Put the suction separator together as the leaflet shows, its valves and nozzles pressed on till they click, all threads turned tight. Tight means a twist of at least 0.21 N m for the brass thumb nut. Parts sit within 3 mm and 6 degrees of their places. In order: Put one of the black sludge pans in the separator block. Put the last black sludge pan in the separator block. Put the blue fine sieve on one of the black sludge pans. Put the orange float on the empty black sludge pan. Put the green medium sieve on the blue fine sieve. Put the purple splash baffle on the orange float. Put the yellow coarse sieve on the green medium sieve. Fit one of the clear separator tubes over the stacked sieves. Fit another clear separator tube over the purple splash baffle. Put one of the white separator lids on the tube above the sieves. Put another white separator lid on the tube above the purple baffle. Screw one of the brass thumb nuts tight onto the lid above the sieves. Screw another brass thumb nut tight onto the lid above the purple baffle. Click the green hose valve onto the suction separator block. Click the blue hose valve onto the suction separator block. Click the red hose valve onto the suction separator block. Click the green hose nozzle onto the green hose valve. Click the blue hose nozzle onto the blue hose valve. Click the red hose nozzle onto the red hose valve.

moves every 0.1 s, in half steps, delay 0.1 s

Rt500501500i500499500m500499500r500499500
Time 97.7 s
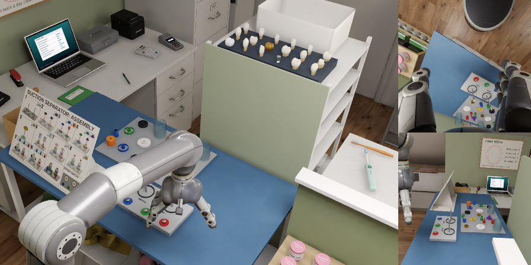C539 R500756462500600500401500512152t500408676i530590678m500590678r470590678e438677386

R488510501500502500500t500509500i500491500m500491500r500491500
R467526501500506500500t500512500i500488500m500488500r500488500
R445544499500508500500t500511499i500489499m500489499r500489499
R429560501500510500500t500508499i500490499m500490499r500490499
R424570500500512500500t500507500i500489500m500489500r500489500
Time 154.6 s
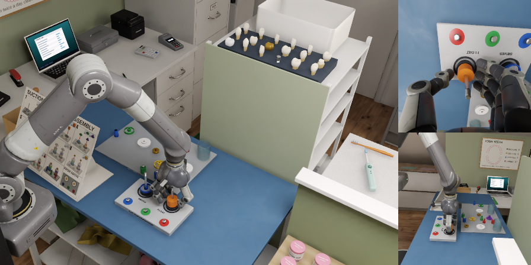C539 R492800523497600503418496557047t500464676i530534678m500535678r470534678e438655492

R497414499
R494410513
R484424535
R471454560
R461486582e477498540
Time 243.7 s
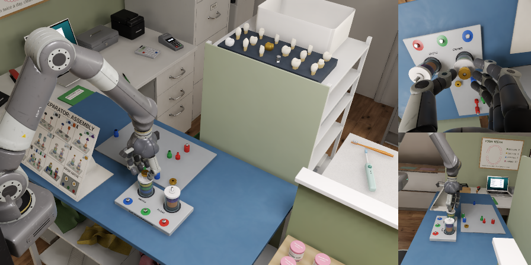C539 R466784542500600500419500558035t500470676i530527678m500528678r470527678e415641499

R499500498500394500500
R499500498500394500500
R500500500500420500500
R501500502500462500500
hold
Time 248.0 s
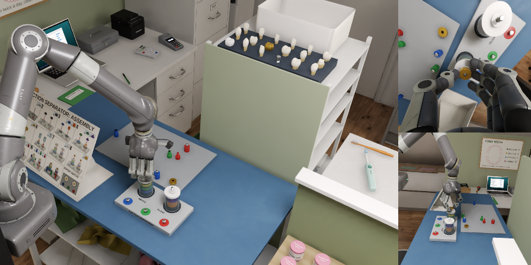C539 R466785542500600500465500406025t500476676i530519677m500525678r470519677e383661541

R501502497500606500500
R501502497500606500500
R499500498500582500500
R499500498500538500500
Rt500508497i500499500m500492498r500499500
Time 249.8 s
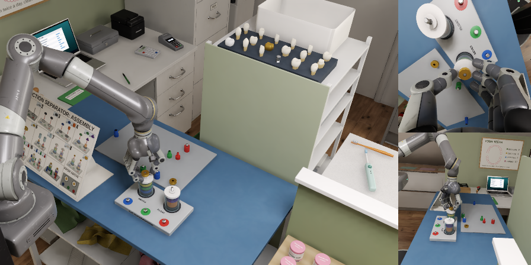C539 R466785542501600500411501454034t500471676i530526678m500528678r470526678e379669548

R502498499500394500500
R500498500500394500500r500501500
R498500501500394500500
R499500498500394500500
R500498500500394500500
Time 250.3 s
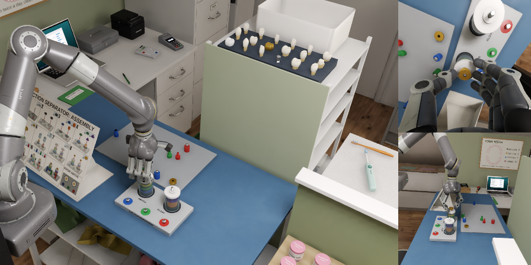C539 R466785542500600500492500400034t500470676i530527678m500528678r470527678e388656536

R500498500500394500500
R500498500500396500500
R500500500500396500500
R500500500500394500500
R500500500500394500500
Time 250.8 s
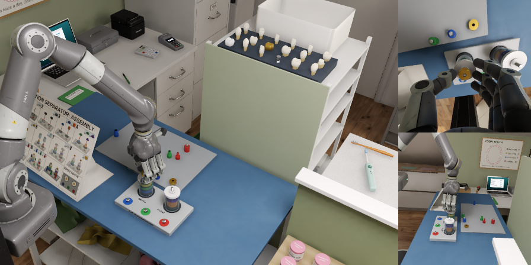C539 R466785542500600500574500432034t500470676i530527678m500528678r470527678e395649526

R499498498500394500500
R499498498500396500500
R500500500500396500500
R500500500500394500500
R500500500500394500500
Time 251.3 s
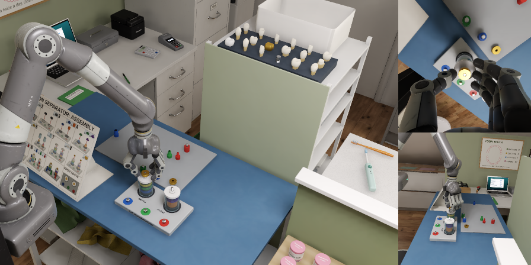C539 R466785542500600500593500537034t500470676i530527678m500528678r470527678e404644514

R500500500500394500500
R500500500500396500500
R500500500500396500500
R500500500500394500500
R500498500500394500500e516498481
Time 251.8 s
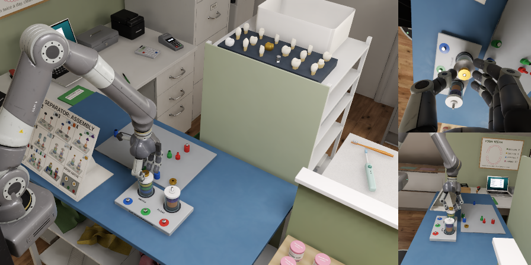C539 R466785542500600500517500599034t500470676i530527678m500528678r470527678e410642506

R502498499500394500500
R500500500500394500500
R500500500500396500500
R500500500500394500500
R500500500500394500500
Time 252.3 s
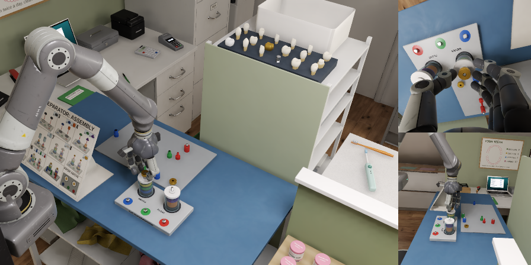C539 R466785542500600500425500566034t500470676i530527678m500528678r470527678e415642500

R500500500500394500500
R500500500500396500500
R500500500500420500500
R500500500500462500500
hold
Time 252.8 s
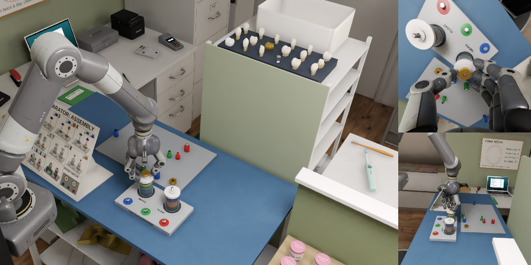C539 R466785542500600500401500488034t500470676i530527678m500528678r470527678e419642495

hold
hold
Rt500506500i500495500m500494500r500496500
hold
Rt500506500i500495500m500494500r500496500
Rt500501499i500500501m500499499r500499500
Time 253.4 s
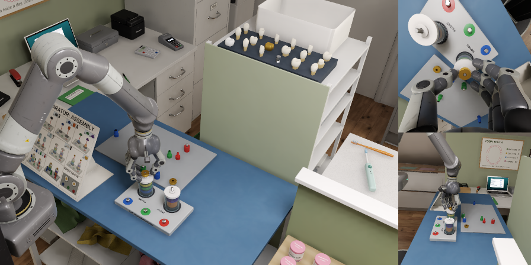C539 R466785542500600500401500485027t500474676i530523678m500524679r470524678e420642495

Rt500504499i500499500m500497499
Rt500507497i500498499m500495498r500498499
Rt500509497i500496498m500494498r500497499
hold
R499500498500524500500t500509497m500493498
R499500498500566500500
R497498499500596500500r500499500
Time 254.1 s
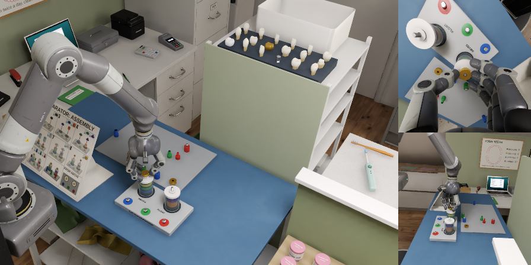C539 R466785541500600500400500508024t500477675i530519677m500524678r470521677e419642496

R498498501500606500500t500507498
R498500501500606500500
R498500501500606500500i500499500e475500532
R498498501500606500500m500493498
R497498502500606500500
